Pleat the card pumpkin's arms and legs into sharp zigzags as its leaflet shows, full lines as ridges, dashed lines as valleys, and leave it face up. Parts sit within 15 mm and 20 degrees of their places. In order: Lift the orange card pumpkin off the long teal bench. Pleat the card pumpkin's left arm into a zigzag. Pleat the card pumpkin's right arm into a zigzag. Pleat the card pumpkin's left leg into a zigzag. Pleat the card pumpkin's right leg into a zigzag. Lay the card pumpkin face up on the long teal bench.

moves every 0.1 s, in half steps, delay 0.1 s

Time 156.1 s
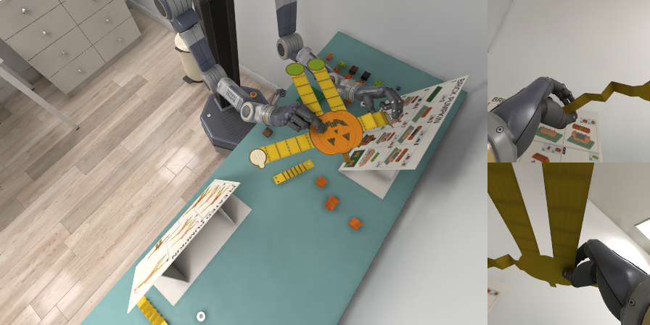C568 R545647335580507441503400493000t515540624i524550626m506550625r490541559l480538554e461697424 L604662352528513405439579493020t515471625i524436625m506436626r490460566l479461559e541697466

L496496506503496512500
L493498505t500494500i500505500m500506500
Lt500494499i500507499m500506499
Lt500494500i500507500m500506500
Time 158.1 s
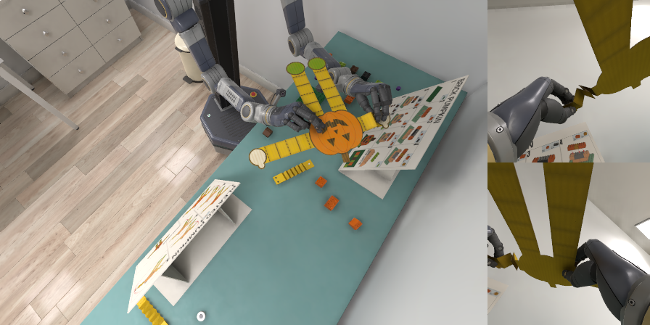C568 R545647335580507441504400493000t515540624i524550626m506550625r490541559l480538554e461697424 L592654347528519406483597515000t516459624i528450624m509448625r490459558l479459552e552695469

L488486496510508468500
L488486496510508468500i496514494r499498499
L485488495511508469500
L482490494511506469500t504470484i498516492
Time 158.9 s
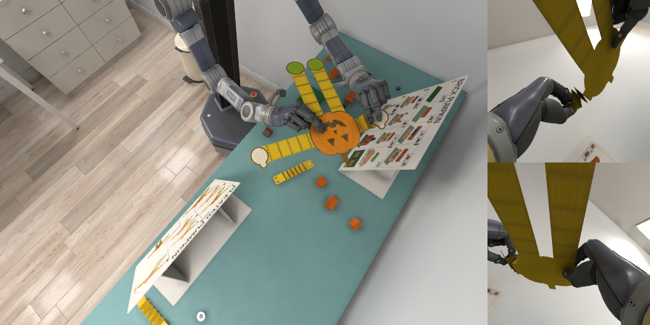C568 R545647335580507441504400493000t515540624i524549625m506551625r490541559l480538554e461697424 L586651344528522407529591530000t516459624i527450624m507448625r490457556l478458551e574684475

R496498502499500498500 L485506500505504487500
L489504500503502492500i495512494
hold
hold
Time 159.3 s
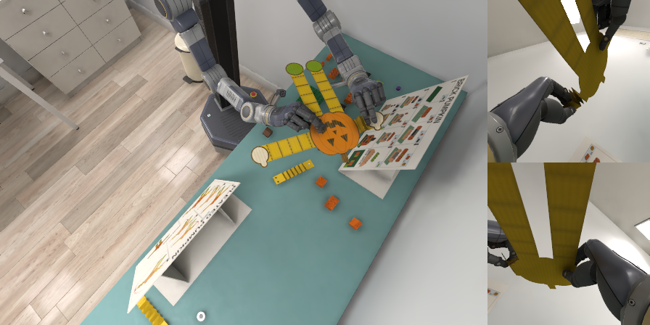C568 R545647335580507440503400493000t514540624i524549625m506551625r490541559l480538554e461697425 L584652344528522407536587532000t515458624i524448625m507448625r490457556l478458551e577681476

hold
hold
hold
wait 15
Li496513494m497516490
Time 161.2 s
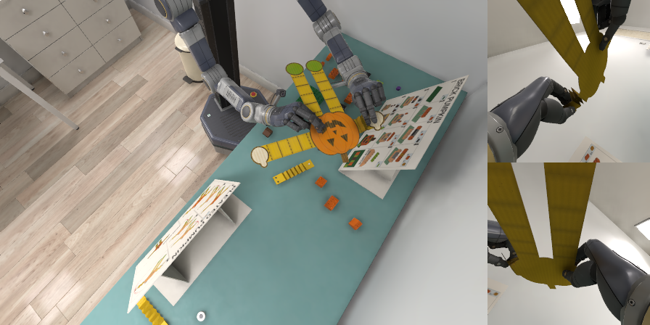C568 R545647335580507441503400493000t514540624i524549625m506551625r490541559l480538554e461697425 L584652344528522407536587532000t515458624i524448625m507448625r490457556l478458551e577681475

hold
hold
hold
hold
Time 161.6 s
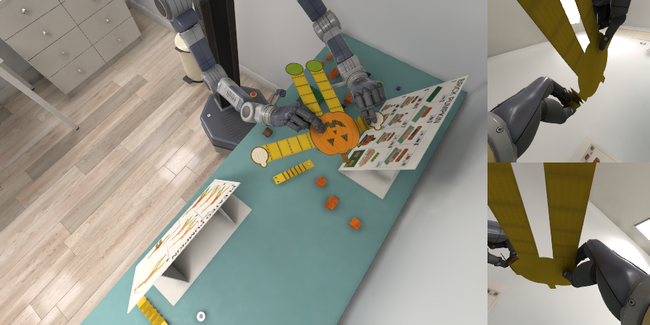C568 R545647335580507440503400493000t514540624i524549625m506551625r490541559l480538554e461697425 L584652344528522407536587532000t515458624i523447625m507449625r490457556l478458551e577681475

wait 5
L496498500
L496496500
hold
hold
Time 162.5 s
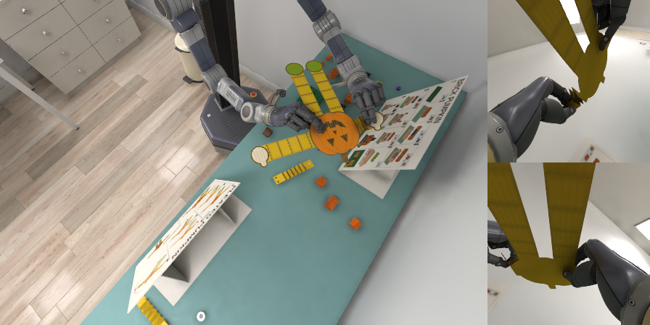C568 R545647335580507440503400493000t514540624i524549625m506551625r490541559l480538554e461697425 L584652344528522407536587532000t515458624i523448625m507449625r490457556l478458551e577681475

hold
L507498506495498513500t502484494i499507498m498508496
L516500508488494529500t499500500i500501500m500501500
L522502510488492533500t500502500i500499500m500499500
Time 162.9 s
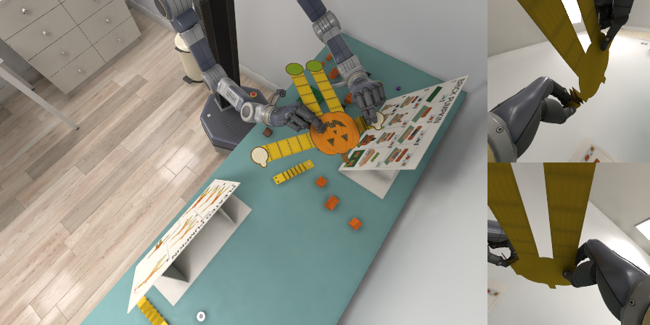C568 R545647335580507441503400493000t514540624i524549625m506551625r490541559l480538554e461697425 L584652344528522407535588532000t515458624i523447625m507449625r490457556l478458551e576682475

L522500510488492533500t500502500i500497500m501497500
L524500512488492533500t500502500i500495500m501496500
L524504512488492533500t500507500i501490500m500490500r500501502l500501501
L525508513488492533500t500516500i500486500m500483500r501503503l501503503
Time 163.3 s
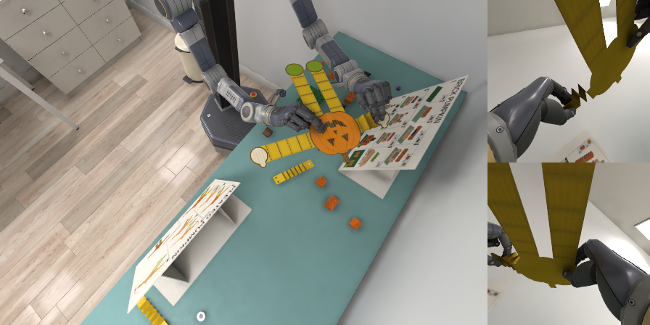C568 R545647335580507440503400493000t514540624i524549625m506551625r490541559l480538554e461697425 L589652346527521406510596524001t515462624i523445626m507446625r490457556l478458551e566689473

L525512518490492532500t500518500i500484500m499482500r500501505l500501504
L522514526490492528500t500514500i500488500m499487500r500501504l500501503
L516510532490494524500r500499505l500500506
L505502543494496516500r500501505
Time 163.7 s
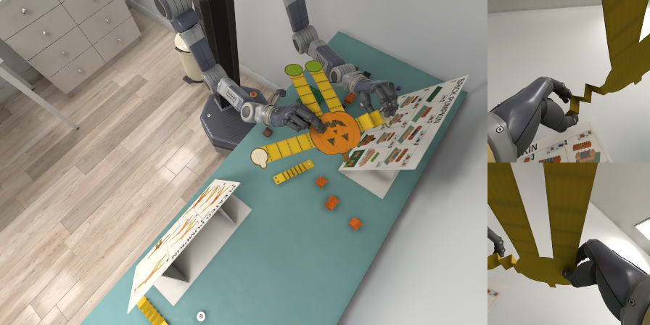C568 R545647335580507441503400493000t514540624i524549625m506551625r490541559l480538554e461697425 L596655350528519406482597515036t515479624i523427626m507427625r490459560l478460554e556695472

L496496552496498510500r500501504
L484492556498502505500r500500502
L476486551498506501500r500500501
L468482537497514499500
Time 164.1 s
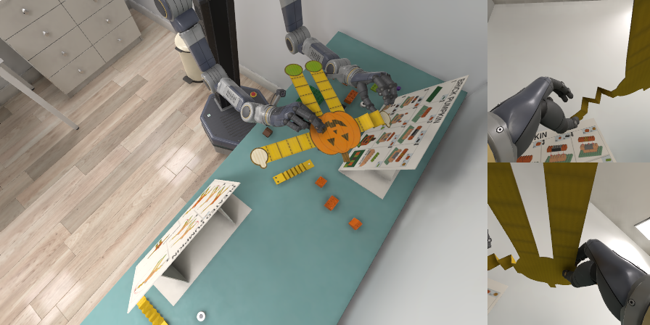C568 R545647335580507441503400493000t514540624i524549625m506551625r490541559l480538554e461697425 L595655360527519406473596511042t515482624i524425625m506425625r490460565l478460559e551700479

L462482522497522499500
L456482510495530498500
L451482501495534498500
L451484497495536498500e589452521
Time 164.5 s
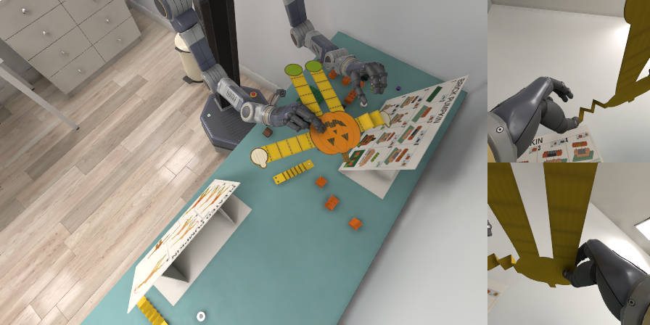C568 R545647335580507441503400493000t514540624i524549625m506551625r490541559l480538554e461697425 L586651365513516402476596512042t515482624i524425625m506425625r490460566l478460559e559698488

L449482493495536498500e585444512
L451484492495534498500
L454484493496532500500
L471488497497522499500
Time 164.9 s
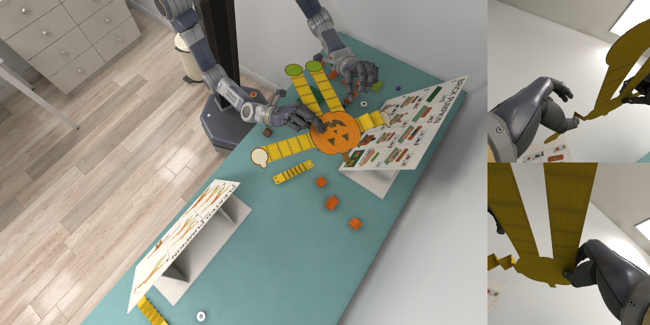C568 R545647335580507441503400493000t514540624i524549625m506551625r490541559l480538554e461697425 L575647364487512402481597514042t515482624i524425625m506425625r490460566l478460559e576688492

L485494500499510498500
L492498501
hold
hold
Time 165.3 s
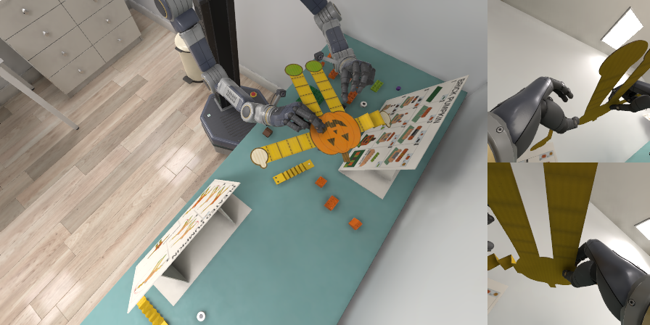C568 R545647335580507441503400493000t514540624i524549625m506551625r490541559l480538554e461697425 L571646363477511403483597515042t515482624i524425625m506425625r490460566l478460559e581683491

hold
L487506469496498506500t500495500i500505500m500504500
L478516436494498511500
L473520429496498510500t500495500i500505500m500504500
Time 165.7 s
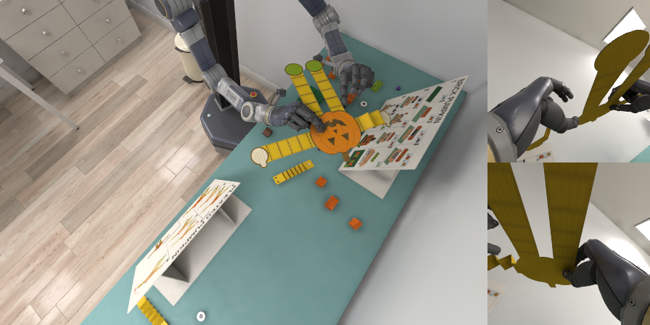C568 R545647336580507440503400493000t514540624i524549625m506551625r490541559l480538554e461697425 L569647359477508403480597513037t515480624i524427626m506427625r490460566l478460559e579684488

L479514439496498506500t500496500i500505500m500504500
L484508450497498503500t500496500i500505500m500504500
L488502460t500496500i500505500m500504500
L491498478t500496500i500506500m500504500
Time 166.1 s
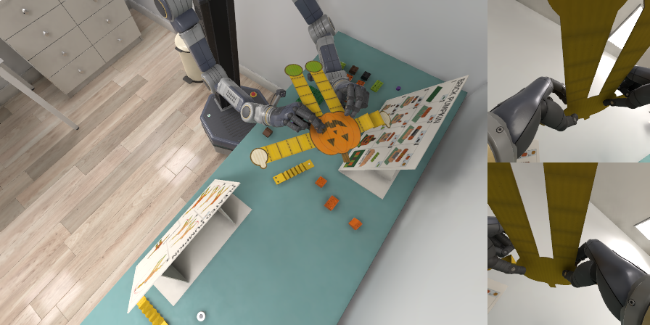C568 R545647335580507440503400493000t514540624i524549625m506551625r490541559l480538554e461697425 L566650347478505403476596511028t515475624i524433626m506431625r490460566l478460559e573685474

L495498493t500496500i500505500m500504500
Lt500496500i500506500m500504500
Lt500496500i500506500m500504500
L499498503t500496500i500506500m500504500
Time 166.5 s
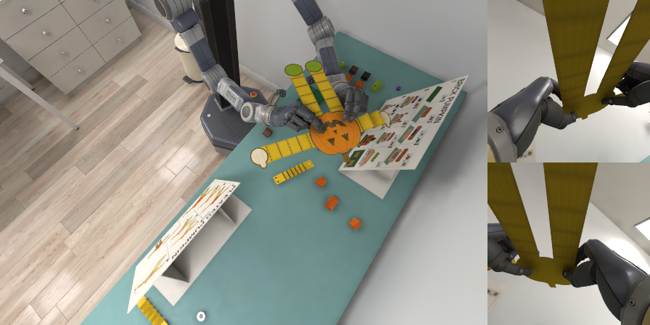C568 R545647335580507441503400493000t514540624i524549625m506551625r490541559l480538554e461697425 L565650343478505403476596510016t515470624i524440626m506437625r490460566l478460559e572684471

Lt500495500i500506500m500504500
Lt500495500i500506500m500504500
Lt500495500m500504500
Lt500495500i500503499m500504500
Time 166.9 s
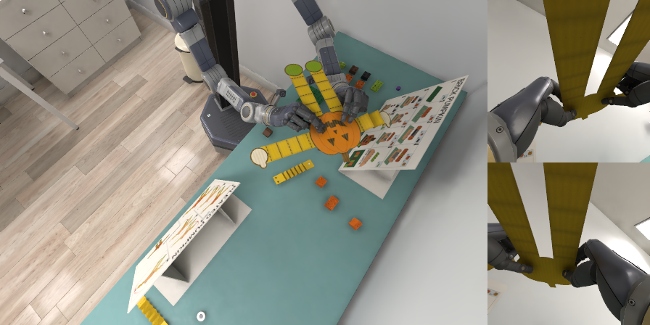C568 R545647335580507441503400493000t514540624i524549625m506551625r490541559l480538554e461697425 L565650343478505403476596510005t515465624i524447626m506441625r490460566l478460559e572684471

Lt500495500m500505500
Lt499500500
Lt500501500m500505500
Lt500492498i498504499m500502499
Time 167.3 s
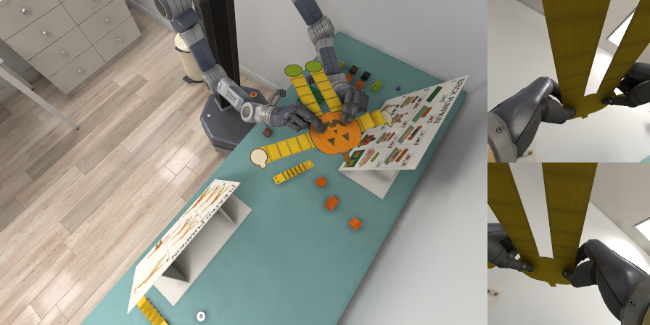C568 R545647335580507441503400493000t514540624i524549625m506551625r490541559l480538554e461697425 L565650343478505403476596510000t515462625i524448625m506447625r490460566l478460559e572684471

Lt502478492i497509497m499507496r500500498l501500498
Lt504467484i496514493m499511492r500500497
Lt505467483i496517492m499514491l501500497
Li495517492r500500497
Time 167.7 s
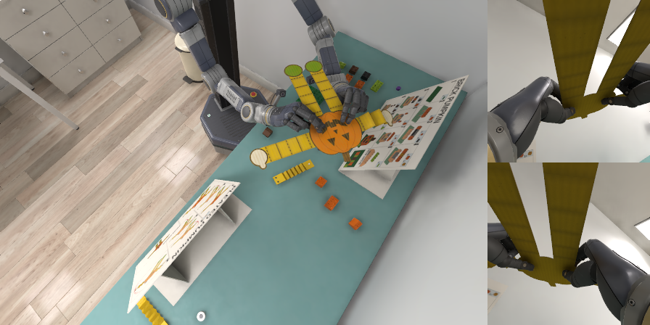C568 R545647335580507440503400493000t515540624i524549625m506551625r490541559l480538554e461697425 L565650343478505403476596510000t515459624i524449625m508448624r490460564l479460557e572684471

Lt504469484r500500497l501500498
L501500502i496518492m501514492l500500498
Li494517492r500500497l500500498
hold
